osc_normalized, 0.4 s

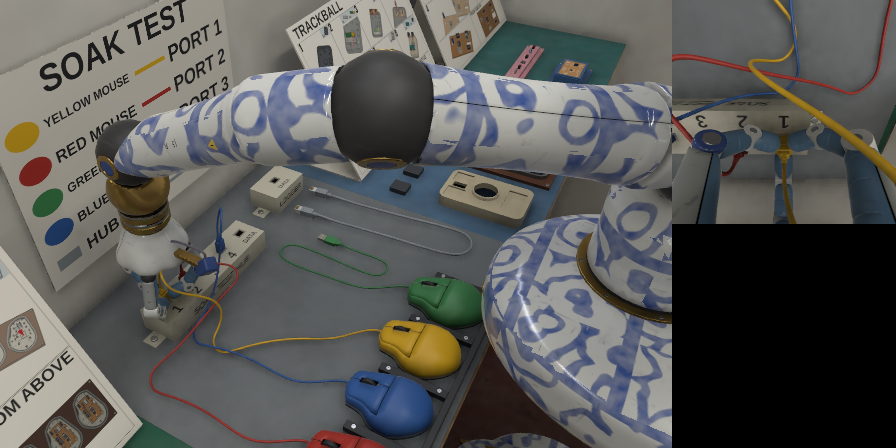R 624 227 45, 5 -1 -100, 50 87 1, 9, tips 0 -13 132, 12 6 132, -9 5 131. Base. Camera 131 616 675, 37 -66 -65, -87 -49 0

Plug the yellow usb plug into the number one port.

[0.000, 0.000, 0.000, 0.000, 0.000, 0.000, 0.84, 0.000, -0.069, 0.039, 0.082, 0.043, 0.057, -0.064, 0.039, 0.048, 0.000, 0.000, 0.000]
